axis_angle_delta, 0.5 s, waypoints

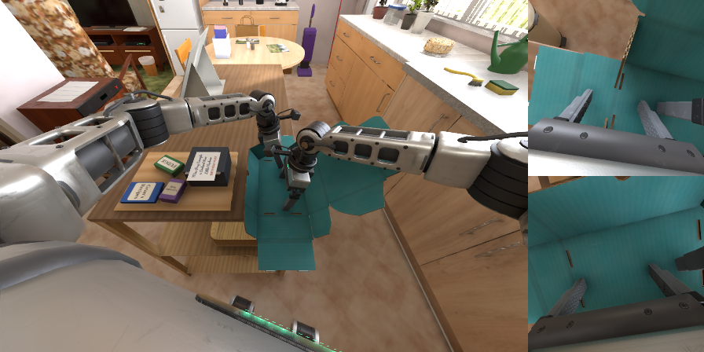R 429 67 857, -7 21 -97, 94 33 0, 110. L 564 120 865, 10 -29 -95, -95 -32 0, 80. Base. Head 19 50. Camera 111 25 1306, 60 21 -77, 33 -95 0

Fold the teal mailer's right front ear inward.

right position: -0.1 -0.3 1.2; rotation: -0.91 0.34 -0.26 0.3; gripper: 11.0
left position: 0.3 -0.6 -2.0; rotation: 0.33 -0.65 0.68 0.3
base: 0.0 0.0 0.0
head: 0.1 0.0
